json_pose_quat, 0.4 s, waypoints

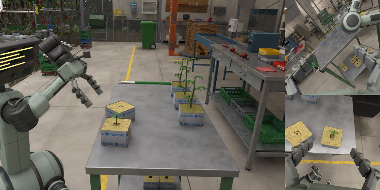R 266 -452 1065, 38 -49 -78, -79 -61 1, 111. L 428 81 1128, 41 -88 -25, -88 -30 -38, 116. Camera -174 -1134 1390, 66 66 -36, 71 -70 2
{"right": {"position": [0.266, -0.452, 1.065], "rotation": [0.147, 0.848, -0.415, 0.293], "gripper": 0.111}, "left": {"position": [0.428, 0.081, 1.128], "rotation": [0.218, 0.568, -0.551, 0.571], "gripper": 0.116}}

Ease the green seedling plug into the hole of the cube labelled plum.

{"right": {"position": [0.264, -0.450, 1.070], "rotation": [0.147, 0.849, -0.414, 0.292], "gripper": 0.116}}
